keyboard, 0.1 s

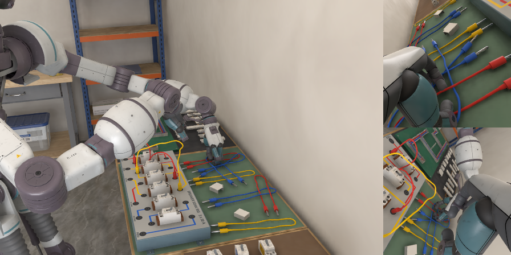R -47 592 1354, 43 89 15, -19 -7 98, 12, tips 24 35 133, 26 81 135, 9 55 93. L 67 841 1624, 1 100 -3, -37 3 93, 9, tips 24 -38 133, 26 -79 135, 9 -55 93. Base. Camera 843, -1 38 92, 100 4 0

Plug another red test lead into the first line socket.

L> x8
